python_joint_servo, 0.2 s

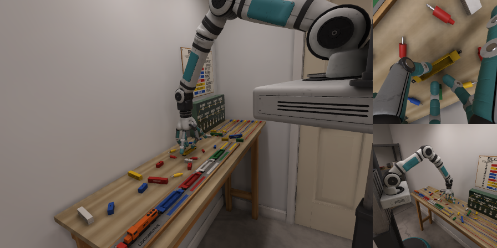R joints -9 55 93 0 32 -10, 617 87 37, 0 0 -100, 95 32 0, 28, tips 0 -22 146, 113 -37 129, 13 19 146, -13 18 146, -112 -36 130. Torso joints 822. Base. Camera -109 619 370, 78 -57 -24, -60 -79 -9
arm.servo_j([-0.155, 0.960, 1.615, -0.004, 0.566, -0.169])
arm.gripper.move(0.028)
arm.move_thumb(0.000, -0.022, 0.146)
arm.move_index(0.113, -0.037, 0.129)
arm.move_middle(0.013, 0.019, 0.146)
arm.move_ring(-0.013, 0.018, 0.146)
arm.move_little(-0.112, -0.036, 0.130)
torso.move(0.822)
base.move(0.000, 0.000, 0.000)

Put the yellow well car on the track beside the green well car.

arm.servo_j([-0.155, 0.973, 1.611, -0.004, 0.556, -0.170])
arm.gripper.move(0.031)
arm.move_thumb(0.000, -0.024, 0.147)
arm.move_middle(0.014, 0.019, 0.147)
arm.move_ring(-0.014, 0.020, 0.147)
